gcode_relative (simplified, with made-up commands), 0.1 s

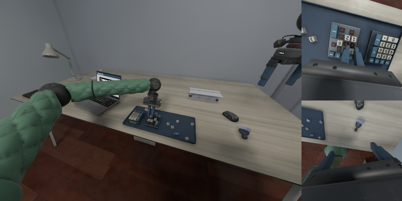R 491 -531 1090, 0 0 -100, 0 -100 0, 110. L 678 -41 793, -27 12 -95, 41 91 0, 13. Camera 146 -10 1239, 85 -5 -52, -6 -100 0

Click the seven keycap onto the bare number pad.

T1 G91 G1 X0.0 Y0.1 Z0.0
T2 G91 G1 X0.0 Y0.1 Z2.2 A0.2 B0.0 C0.4 S28.5
